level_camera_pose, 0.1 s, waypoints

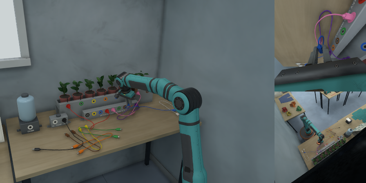R -15 793 1588, 21 94 28, -81 1 58, 16. Camera 910, 2 40 92, 100 -5 0
R496698647521594528419501558016

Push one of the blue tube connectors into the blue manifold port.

R476700637502594534400500506000
